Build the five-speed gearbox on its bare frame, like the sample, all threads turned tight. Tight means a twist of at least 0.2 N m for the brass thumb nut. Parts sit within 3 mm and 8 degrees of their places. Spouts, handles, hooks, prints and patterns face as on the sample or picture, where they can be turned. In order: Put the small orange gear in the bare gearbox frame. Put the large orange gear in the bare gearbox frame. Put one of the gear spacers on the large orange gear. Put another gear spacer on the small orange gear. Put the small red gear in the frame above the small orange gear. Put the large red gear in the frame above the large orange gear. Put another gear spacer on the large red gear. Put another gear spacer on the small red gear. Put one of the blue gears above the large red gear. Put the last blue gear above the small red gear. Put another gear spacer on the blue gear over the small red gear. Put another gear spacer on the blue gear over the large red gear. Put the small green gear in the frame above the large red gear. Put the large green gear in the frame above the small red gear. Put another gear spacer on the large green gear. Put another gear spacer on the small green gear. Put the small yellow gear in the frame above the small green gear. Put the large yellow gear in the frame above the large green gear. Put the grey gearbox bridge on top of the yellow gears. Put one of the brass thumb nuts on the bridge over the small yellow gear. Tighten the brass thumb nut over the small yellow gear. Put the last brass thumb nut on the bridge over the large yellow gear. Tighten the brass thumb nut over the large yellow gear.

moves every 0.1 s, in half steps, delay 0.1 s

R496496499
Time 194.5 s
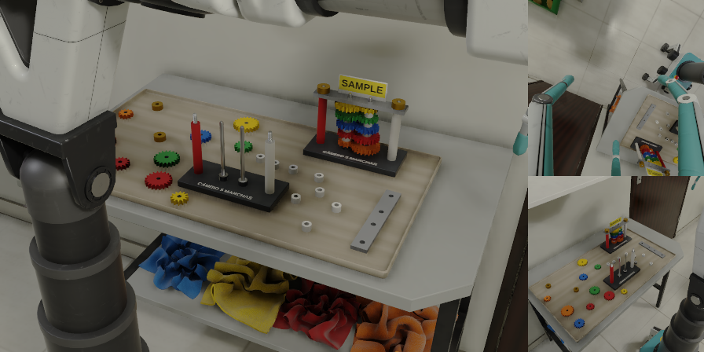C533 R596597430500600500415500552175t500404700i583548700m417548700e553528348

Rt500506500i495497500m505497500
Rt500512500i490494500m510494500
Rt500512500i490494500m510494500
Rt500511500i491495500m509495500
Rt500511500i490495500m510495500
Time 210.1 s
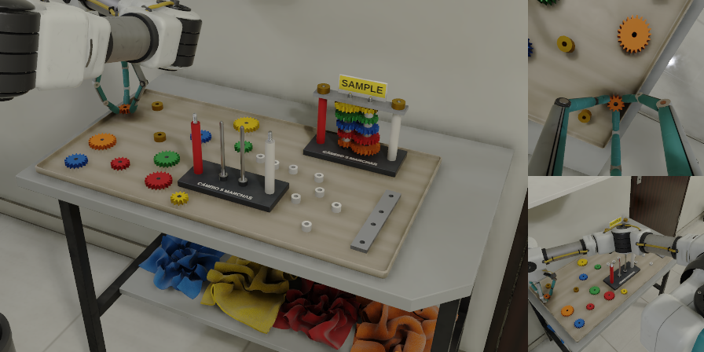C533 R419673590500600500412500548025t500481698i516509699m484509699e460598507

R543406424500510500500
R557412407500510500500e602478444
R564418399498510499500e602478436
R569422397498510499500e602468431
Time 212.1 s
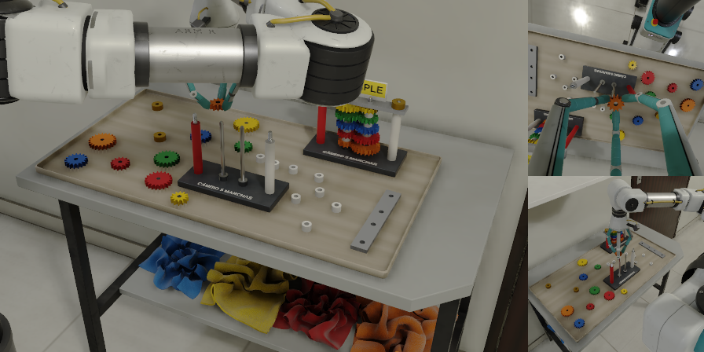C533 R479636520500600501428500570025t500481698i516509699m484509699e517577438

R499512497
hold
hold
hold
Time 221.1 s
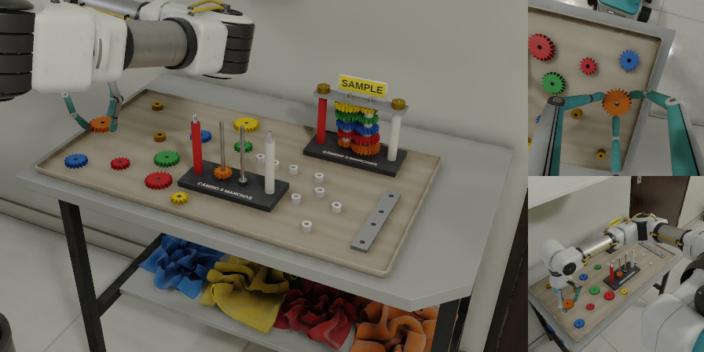C533 R416664557500600500428500569052t500469699i530518699m473516699e481596494

R588410441i485490496m512496497
R595420437
R600424437
R604430436i486490496
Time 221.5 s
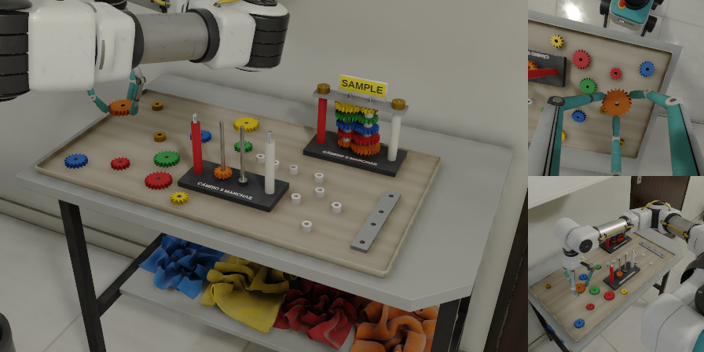C533 R430650548500600501428499569052t500469699i530518699m473516699e494588485

R606432437
R608438438
R608442438e560462398
R611448436e553464394
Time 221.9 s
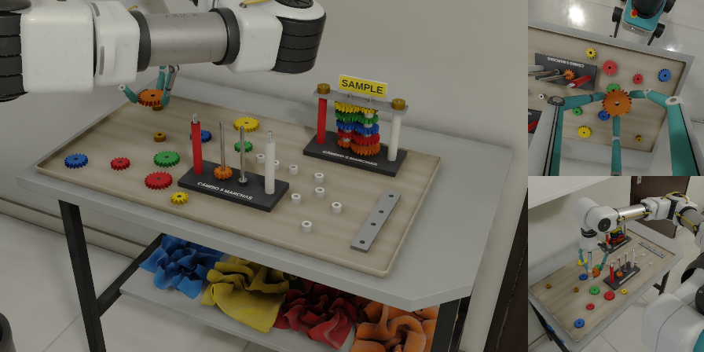C533 R448640538500600501428499569052t500469699i531517699m473516699e505582470

R613452435e548468390
R615458436e541474387
R617468434
R617484434
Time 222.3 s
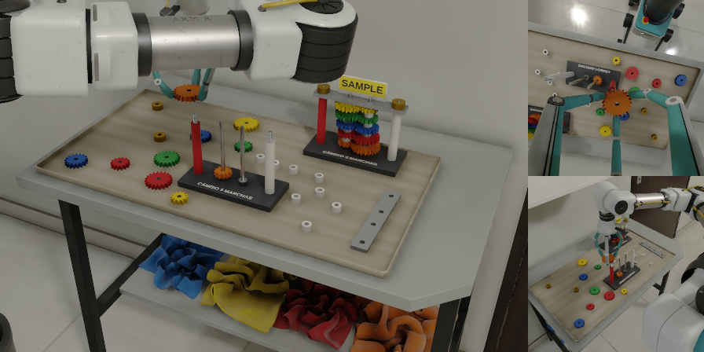C533 R467632527500600500428499569052t500469699i531517699m473516699e513576452

R613502435501502498500
R595524446
R571536459
R543538474
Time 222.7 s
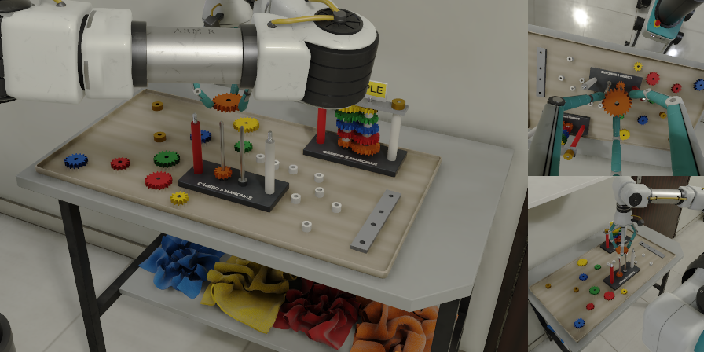C533 R485633517500600501428499570052t500469699i531517699m473516699e517575434

R519534487
R506522496
R501514498
R498506499
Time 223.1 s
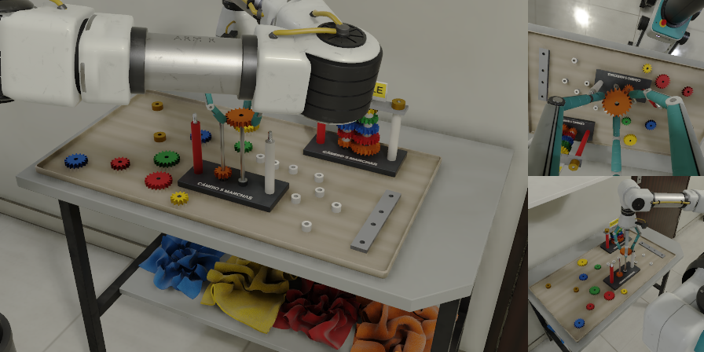C533 R490639515500600501428500570052t500469699i531517699m473516699e517577428

R498502499
hold
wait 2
R498502499500504500500
R498508499498506499500t501509498i485491496m510496498
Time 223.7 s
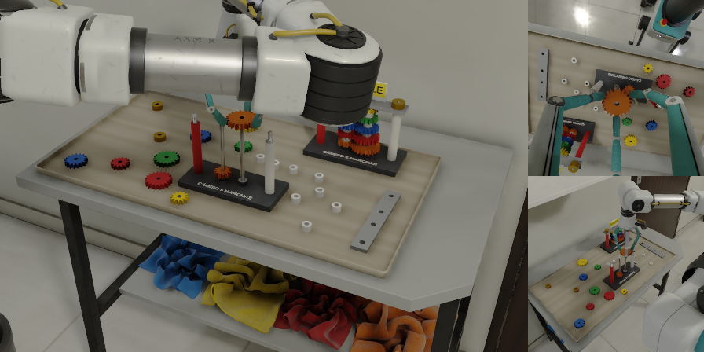C533 R490640515500600501428500570052t500469699i531517699m473516699e517578428

R498516499
R496522499
R496534499
R496548499
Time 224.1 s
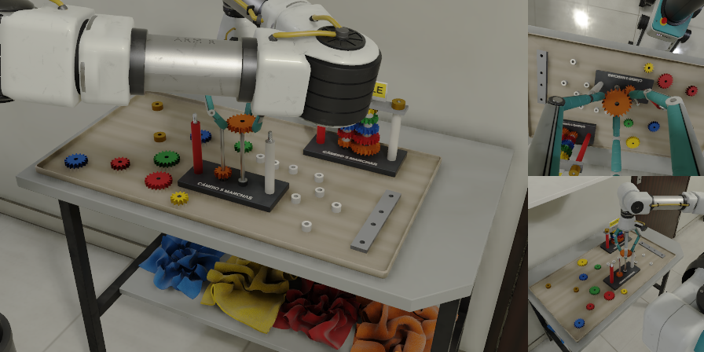C533 R490642515500600500430500572052t500469699i531518699m473516699e517579428

R498576499e498524489
R498600499
R496606499502500501500
R496598499
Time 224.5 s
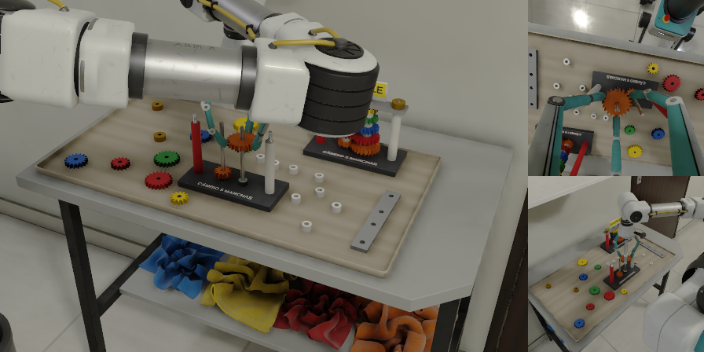C533 R490653515500600500430501572052t500469699i531518699m473517699e517583428

R496572499
R498546499
R498522499
hold
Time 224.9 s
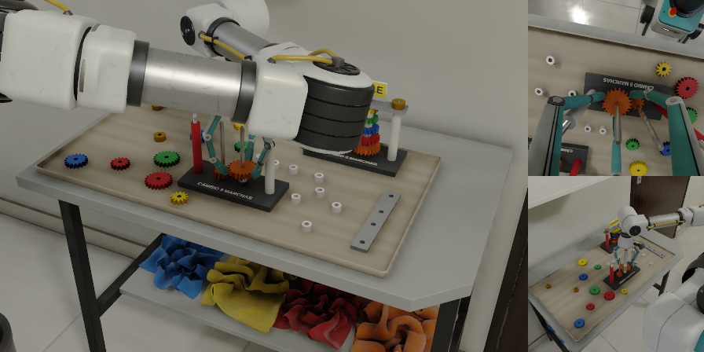C533 R490667515500600500430500572052t500469699i531518699m473517699e516588427

hold
hold
hold
R496500499
R496502499
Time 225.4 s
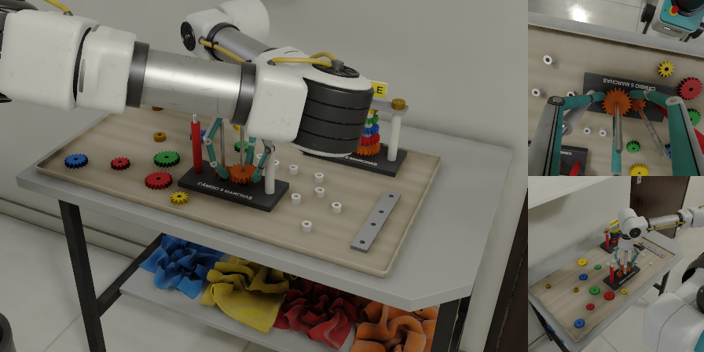C533 R490668515500600500430500572052t500469699i531518699m473517699e516589427

R496506499498500499500t501508499m511497498
R497508501
R497510501
R498510499
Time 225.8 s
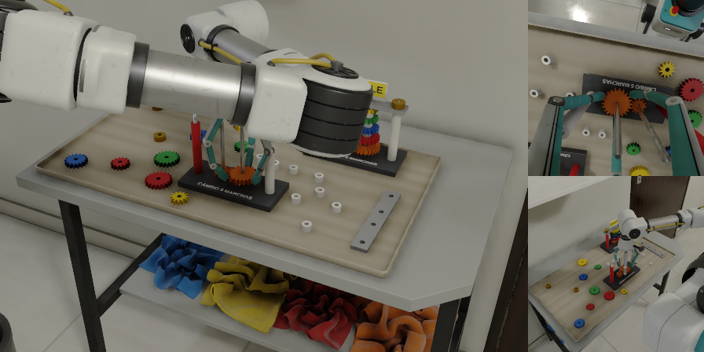C533 R490670515500600500430500572052t500469699i531518699m473517699e516589427

R498506499
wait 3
Rt500504499i492495498m506498499
R498496499t500501500i500500501m500500501
R496486499t500499500i501500500m499500500
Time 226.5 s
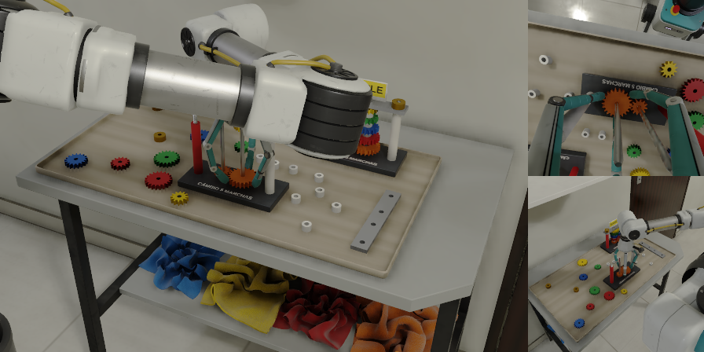C533 R490671515500600500430500572053t500469699i531518699m473517699e515590427

R496468499t500498500i501501500m499501500
R498434499t500498500i501501499m498501499
R498402499t500497500i502501500
R498376499t500493500i505502500m495503500e510452495
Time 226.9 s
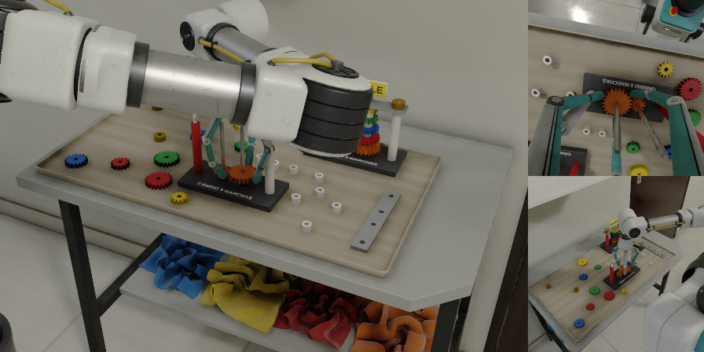C533 R490667515500600500430500572057t500467699i533519699m471518699e516588427

R496364499i503501500m495502500e510444501
R499364502i501500500
R502374505500502500500m498500500
R514400522500506500500
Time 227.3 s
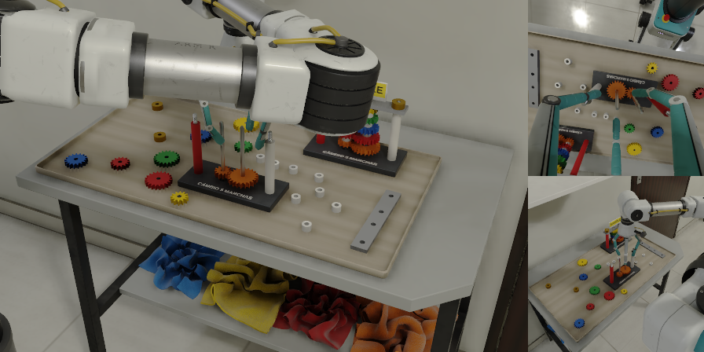C533 R490647515500600500430500572068t500460699i536521699m466520699e517580428

R527430539499508502500i499500500
R538478562499510502500
R548522576500512500500
R548566576500514500500
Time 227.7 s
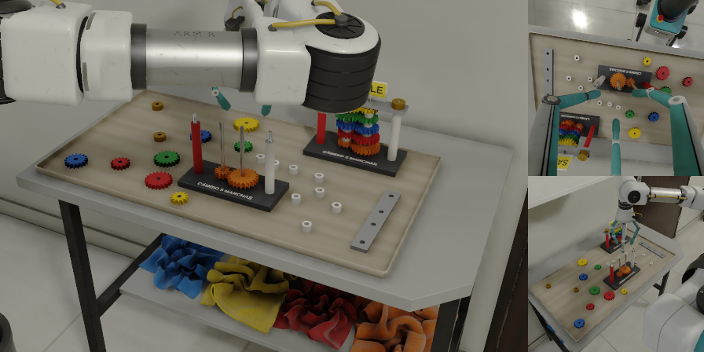C533 R494634520500600500433499574068t500460699i535520699m465520699e517576433

R546598569501516498500e488538549
R538620555501516498500e487544538
R529628544501514498500
R519622530501514498500
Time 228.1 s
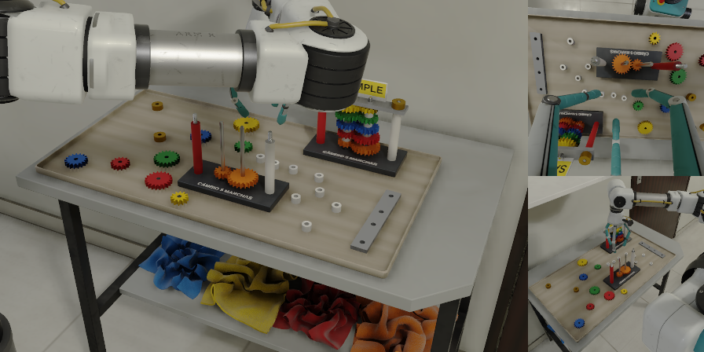C533 R502648532499600499440500580068t500460699i535521699m465520699e516581441

R511606517501512498500
R506578508
R501554503503506499500
R499530502
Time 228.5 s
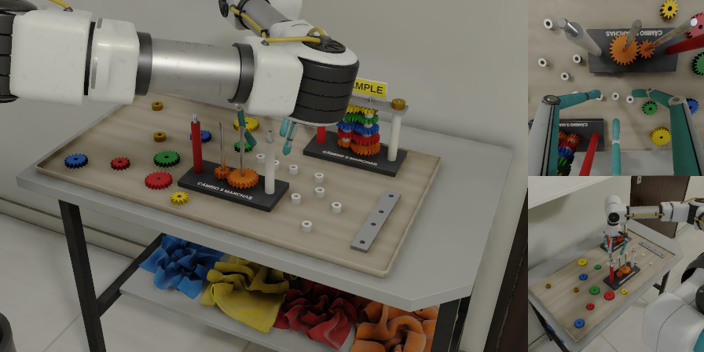C533 R505666536499600499445500584068t500460699i535521699m465520699e513589445

R498518499
R498506499
hold
hold
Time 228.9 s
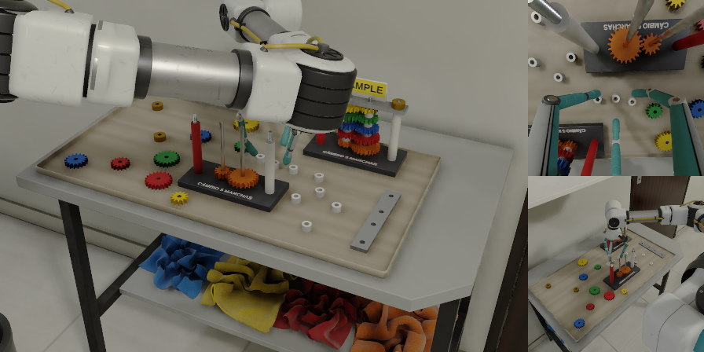C533 R505671536500600500447500585068t500460699i535521699m465520699e513591445

hold
R496504499t500505500i495497500m504497500
R498514499t500511500i491494500m509495500
R498526499t500512500i490494500m510494500
R498534499t500512500i490494500m510495500
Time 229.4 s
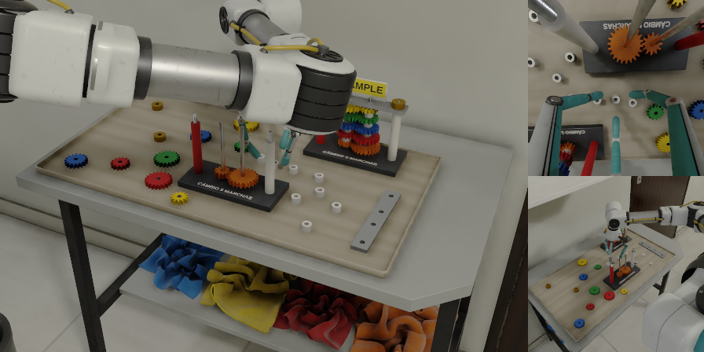C533 R505672536500600500447500585052t500468699i529516699m471516699e513591444

R496530499t500501500i499500500m501500500
R496522499t500505499i494496499m506497499
Rt500502500i498499500m501499500
R498504499t500504500i496498500m503498500
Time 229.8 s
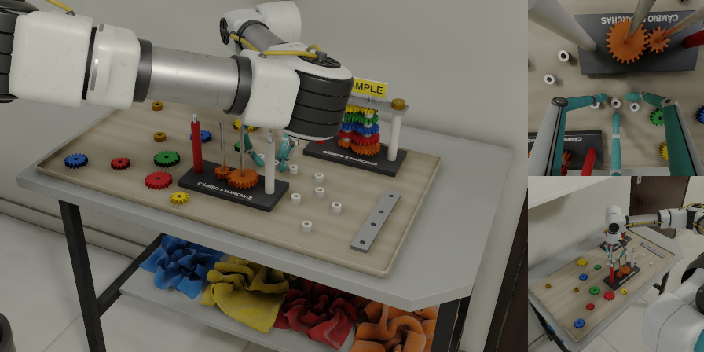C533 R505677536500600500447500585036t500476699i522512699m478513699e512593445

R498500499t500502501i497499501m502498501
Rt500501500i498499500m501499500
Rt500506499i493496498m507496499
Rt500510497i487493496m512493496
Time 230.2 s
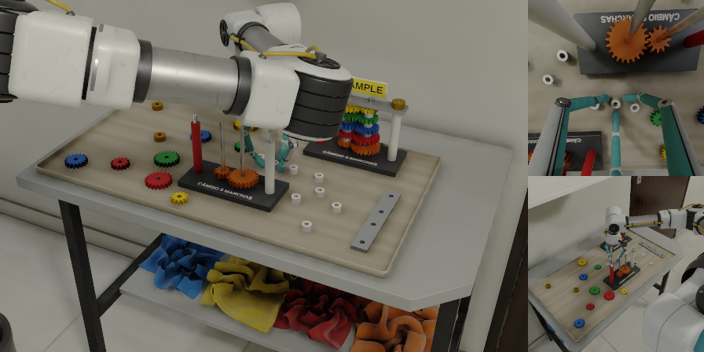C533 R505678536500600500447500585030t500479699i519511699m481511699e512594445

Ri489494497
Rt500500502i501501502m499501502
Rt500499501i501500501m500501501
Rt500504499i495496498m506497499
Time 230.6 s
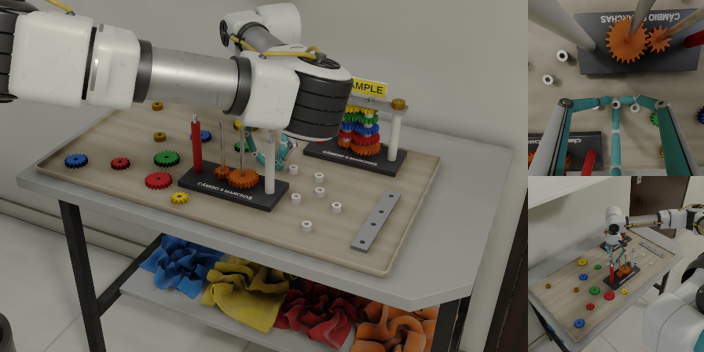C533 R505678536500600500447500585017t500485699i512508698m487508698e512594445

Rt500510496i487492495m513492495
Ri488493496m512493496
R498490499
R498480499
